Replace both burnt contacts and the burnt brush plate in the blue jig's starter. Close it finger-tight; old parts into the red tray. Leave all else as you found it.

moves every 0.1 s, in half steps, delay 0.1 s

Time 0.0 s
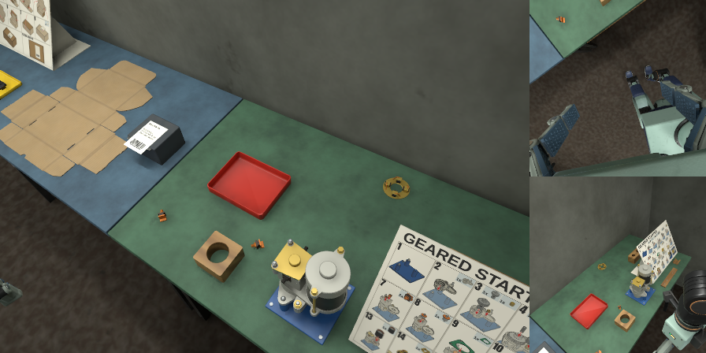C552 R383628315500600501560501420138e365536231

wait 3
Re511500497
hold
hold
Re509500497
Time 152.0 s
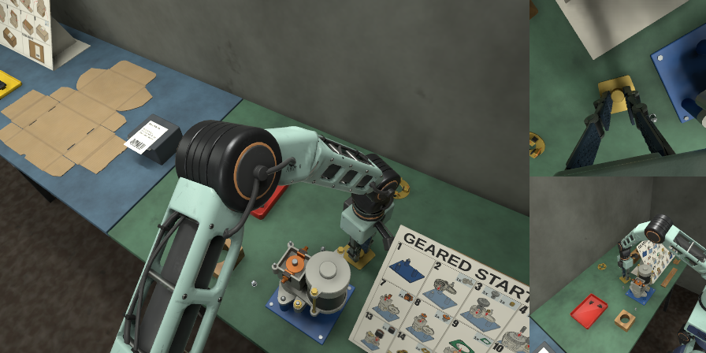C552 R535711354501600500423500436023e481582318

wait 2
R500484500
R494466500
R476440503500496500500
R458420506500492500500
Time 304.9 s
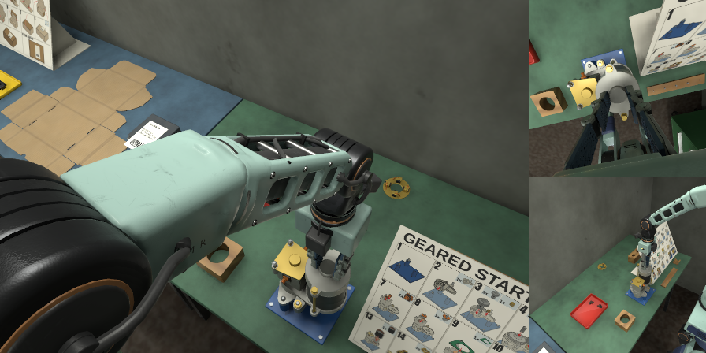C552 R511659324500600500582500443031e465540267

R500434500
R501416498
R501406498
R502406501
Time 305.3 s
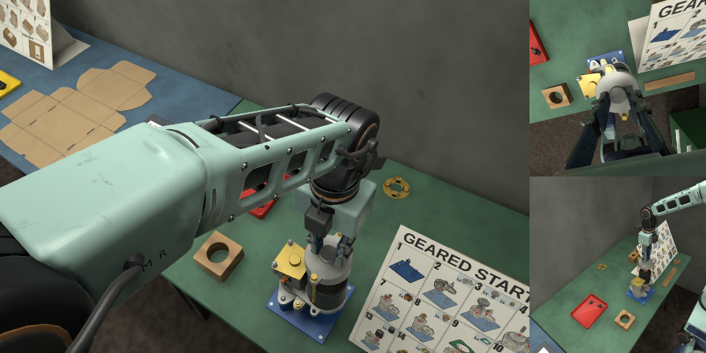C552 R511642324500600500582500443031e460538261

R502420501500502500500
R503436503
R510462516499504502500
R521484532499506502500
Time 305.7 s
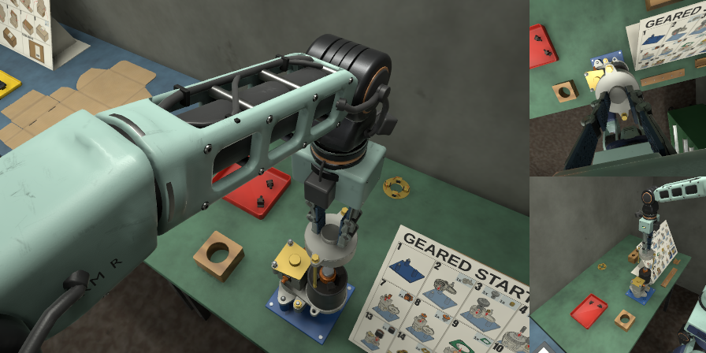C552 R512628325500600500581500441031e458538259

R537498556500508500500
R548500574501510498500
R554508587501512498500
R557520590501514498500
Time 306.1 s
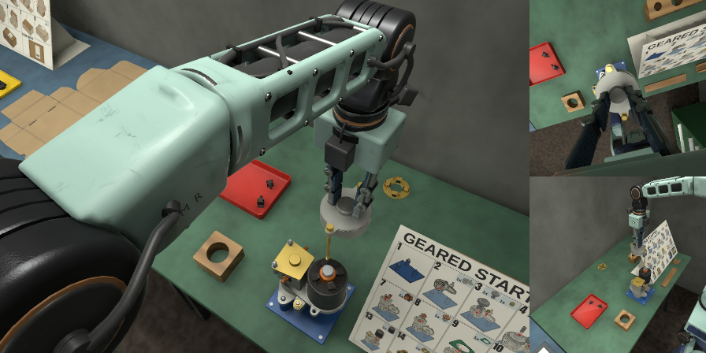C552 R522628340500600499576500435031e469543272

R549540577503516499500
R537562556503516499500
R520590529503514499500
R510612514503514499500
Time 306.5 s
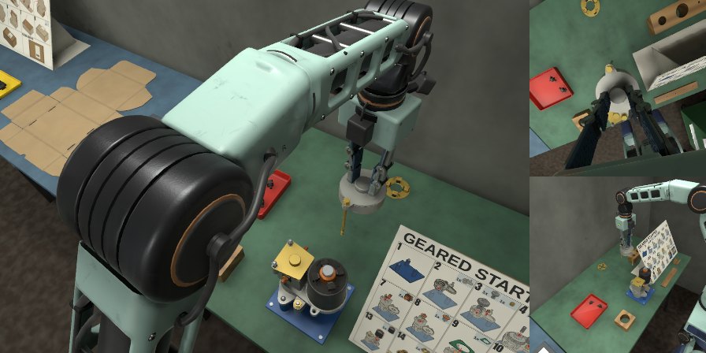C552 R530641353500600499568500427031e479551285

R503626505501516498500
R500626500501516498500
R497618497500514500500
R499600496502510501500
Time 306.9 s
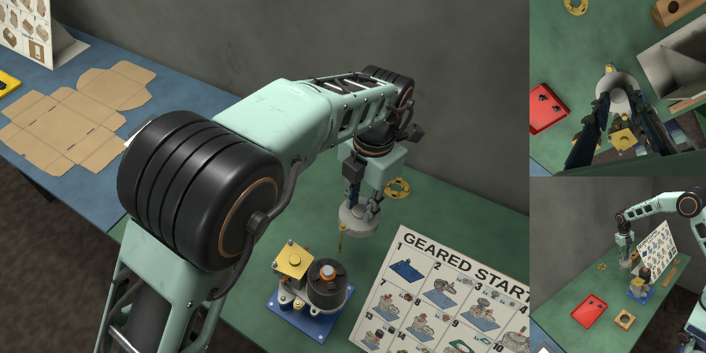C552 R530665354500600499561500420031e482556290

R499578496500506500500
R499556497
R498542499
R500534500
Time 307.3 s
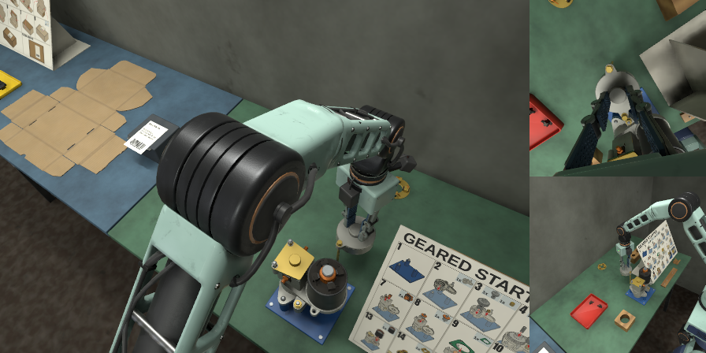C552 R530683353500600499557500418031e487563297

R500542500
R498554499
R499566497
R500564500
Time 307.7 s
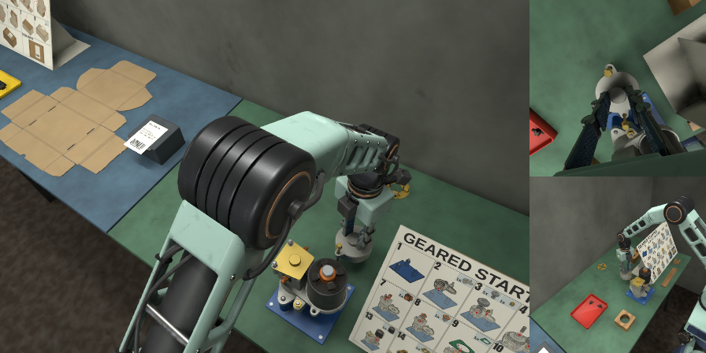C552 R530694353500600499558500418031e490568300

R500552500
R500536500503500499500
R500520500
R498514499
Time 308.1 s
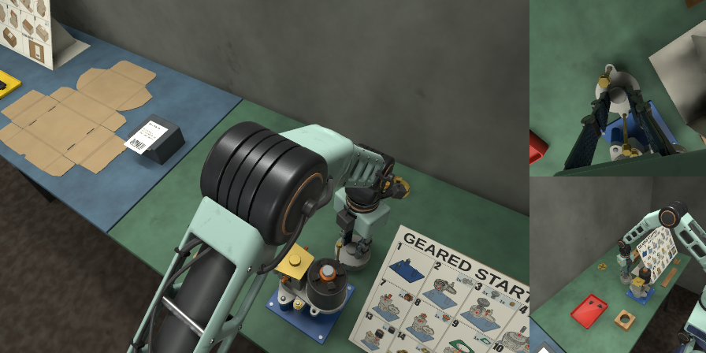C552 R530703353500600500558500418031e492572303

hold
hold
hold
hold
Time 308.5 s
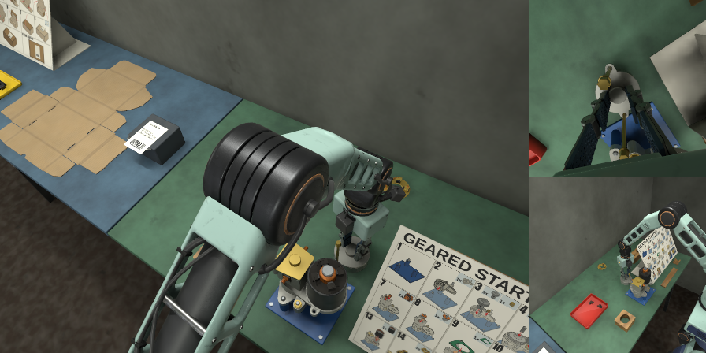C552 R530704353500600500558500418031e492573303

hold
hold
R500500500500500500514
hold
